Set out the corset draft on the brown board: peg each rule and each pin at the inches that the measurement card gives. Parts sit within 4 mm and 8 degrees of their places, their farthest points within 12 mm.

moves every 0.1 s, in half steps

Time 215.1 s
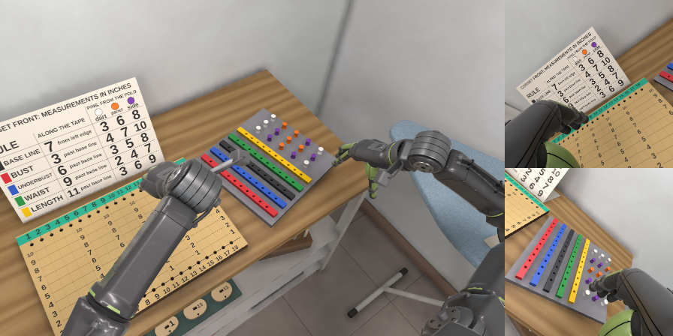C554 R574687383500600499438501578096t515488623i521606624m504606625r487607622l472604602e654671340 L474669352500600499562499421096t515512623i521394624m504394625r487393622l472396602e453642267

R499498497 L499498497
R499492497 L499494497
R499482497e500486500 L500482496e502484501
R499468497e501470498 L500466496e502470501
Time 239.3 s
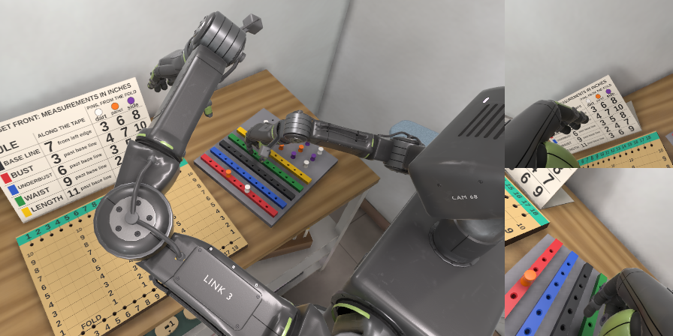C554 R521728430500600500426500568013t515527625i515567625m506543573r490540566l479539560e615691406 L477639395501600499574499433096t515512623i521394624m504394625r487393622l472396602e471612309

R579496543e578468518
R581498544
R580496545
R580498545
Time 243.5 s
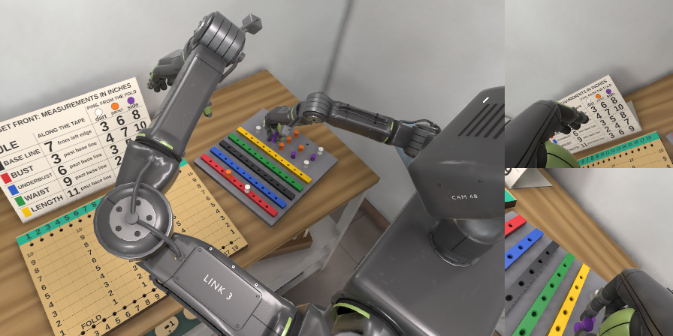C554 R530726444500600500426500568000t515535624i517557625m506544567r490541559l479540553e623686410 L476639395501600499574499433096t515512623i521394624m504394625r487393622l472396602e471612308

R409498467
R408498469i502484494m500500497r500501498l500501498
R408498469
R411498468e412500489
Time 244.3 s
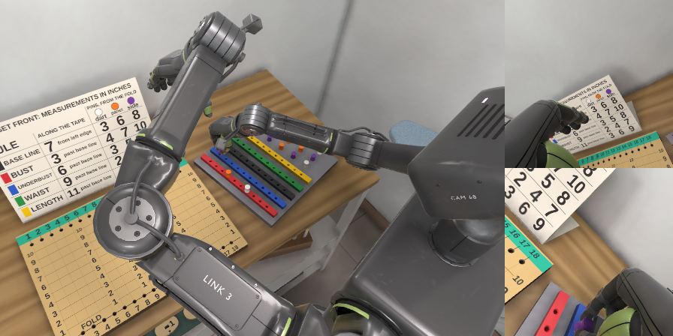C554 R490727432500600500426500567001t515535624i516558626m506545563r490543556l478542551e584688404 L476639395501600499574499433096t515512623i521394624m504394625r487393622l472396602e471612309

R459524485
R484518492
R497504496
hold
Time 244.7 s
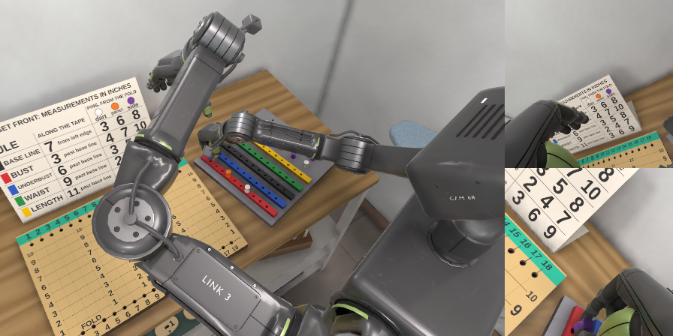C554 R484731430500600500426500568001t515535624i516558626m506545563r489543556l478542551e579688401 L476639395501600499574499433096t515512623i521394624m504394625r487393622l472396602e471612309

hold
hold
hold
R500502500
R502508501
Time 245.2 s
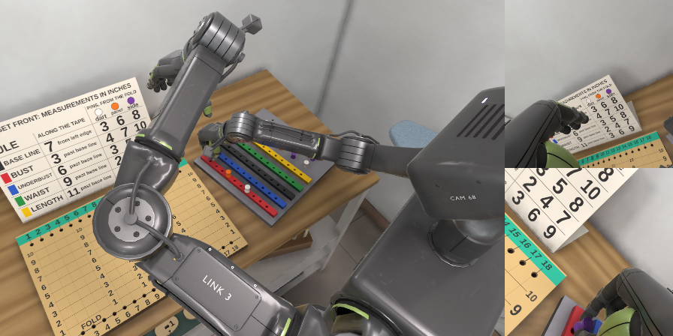C554 R484731430500600500426500568001t515535624i516558626m506545563r489543556l478542551e579688401 L476639395501600499574499433096t515512623i521394624m504394625r487393622l472396602e471612309

R503512499
R501514498
R501516498
R501516498
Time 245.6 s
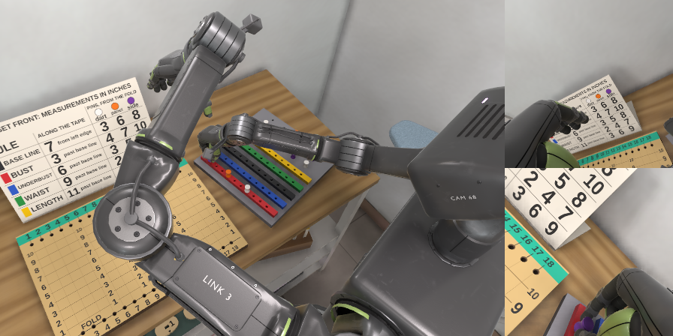C554 R484734430500600500426500567001t515536624i516558625m506545563r489543556l478542551e579688400 L476639395501600500574499433096t515512623i521394624m504394625r487393622l472396602e471612309

R504514497
Rt504517494
hold
hold
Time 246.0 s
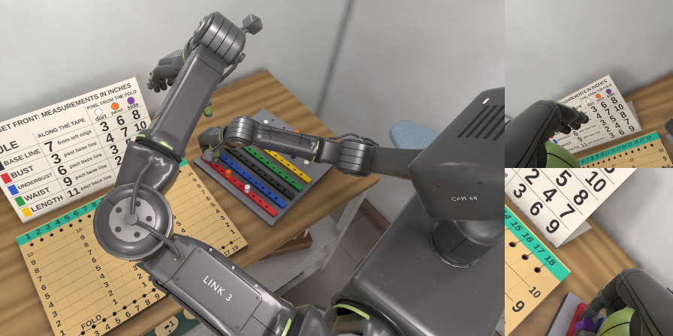C554 R484735430500600501426499567001t516535624i516558625m506545563r489543556l478542551e579689400 L476639395501600500574499433096t515512623i521394624m504394625r487393622l472396602e471612309

R503504499t502509497i501492497
R503502499t499500500i500500501
R504500497t500498500i500502500
Rt500496500i500504500
R503498499t500492500i499508499m500500502r500499502l500499501
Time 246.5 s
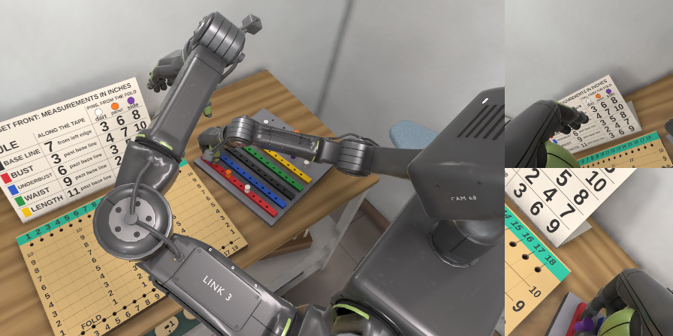C554 R484735430500600500426500567004t515533624i516560626m506545563r489543556l478542551e579689400 L476639395501600499574499433096t515512623i521394624m504394625r487393622l472396602e471612309

R503492499t500492500i499509499m500500504r501497503l500500503
R501474498t500496500i499509499m500499504r500498506l500499503
R505458498i499503500m500499507r500499504l501498506
R528460502i500499500m500500504r500500503
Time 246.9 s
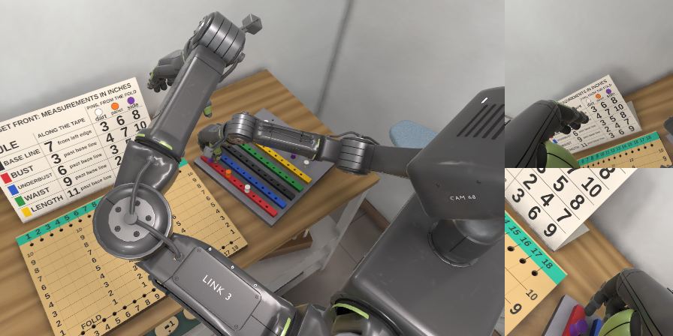C554 R485731430500600500426500568015t515526624i515569625m506544568r490540561l478540555e579688401 L476639395501600499574499433096t515512623i521394624m504394625r487393622l472396602e471612309

R554472508i500498501m500501504r500500502l500500503
R578486513m500500502r500500502l500500502e572506526
R594494516m500500502r500500502
R599498516m500500502r500500502
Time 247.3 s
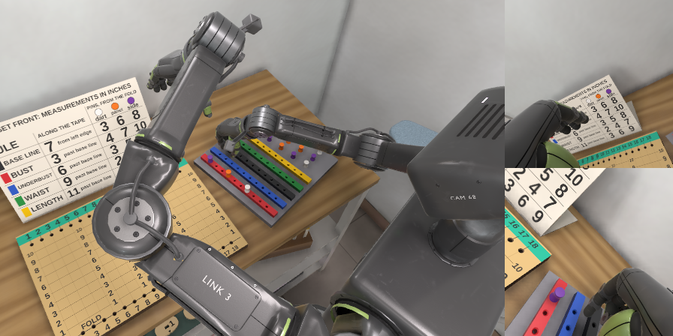C554 R500727433500600501426499568014t515527624i515567626m506544572r490540564l478539559e594690406 L476639395501600500574499433096t515512623i521394624m504394625r487393622l472396602e471612308

R599498516m500500502r500500502
R597498516r500500502l501500501
R597498516
R597498516
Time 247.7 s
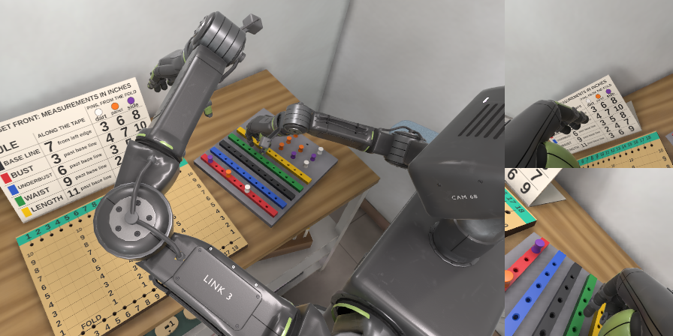C554 R522727437500600500426500568014t515527624i515567626m506544574r490540566l479539560e616689408 L477639395501600499574499433096t515512623i521394624m504394625r487393622l472396602e471612309

R597498516
R597498516
R597498516
R598498514
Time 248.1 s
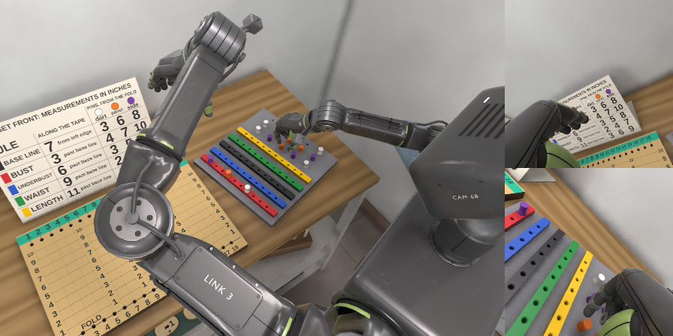C554 R543728441500600500426500568014t515527624i515567626m506544574r490540566l479539560e637682409 L477639395501600499574499433096t515512623i521394624m504394625r487393622l472396602e471612309

R598498514e590430501
R597500516
R592504516
R573516511
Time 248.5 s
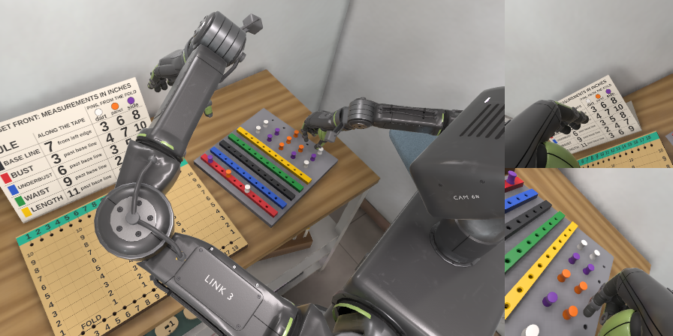C554 R564728444500600500426500568014t515527624i515567626m506544574r490540566l479539560e655665409 L477639395501600499574499433096t515512623i521394624m504394625r487393622l472396602e471612308

R548528506
R523534502
R507534499
R501528498
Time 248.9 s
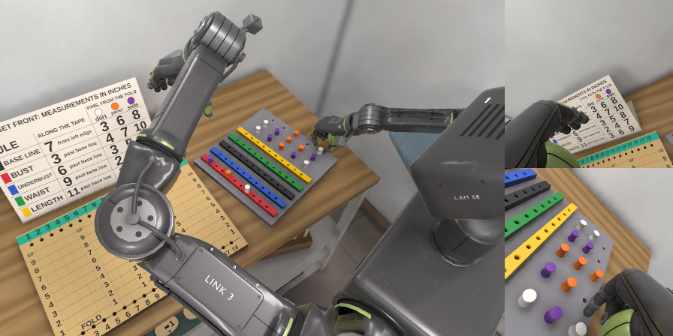C554 R571736445500600500426500568014t515527624i515567626m506544574r490540566l479539560e658663407 L477639395501600499574499433096t515512623i521394624m504394625r487393622l472396602e471612308

R499518497
hold
hold
hold
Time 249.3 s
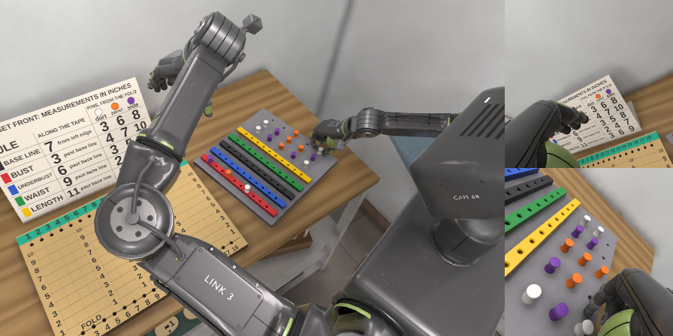C554 R571738445500600500426500568014t515527624i515567626m506544574r490540566l479539560e658665406 L477639395501600499574499433096t515512623i521394624m504394625r487393622l472396602e471612308

R501500498t500504500i500494500
hold
Ri500494500
R502498496t500503500i501494500
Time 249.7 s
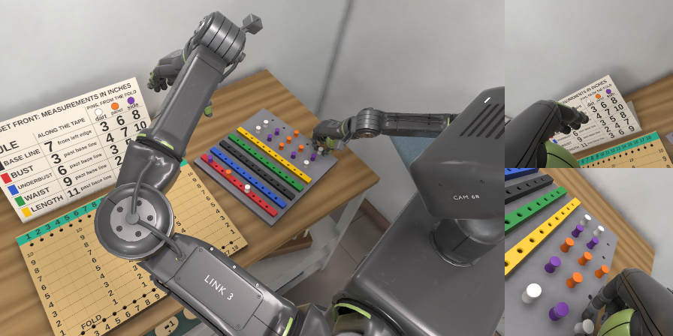C554 R571739445500600500426500568007t516530624i515561626m506544574r490540566l479539560e658665406 L477639395501600499574499433096t515512623i521394624m504394625r487393622l472396602e471612308

Rt500503500i501494500
R502494496t500503500i501494499
R501482498t499504500i500493499
R497466496t500504499l500500499
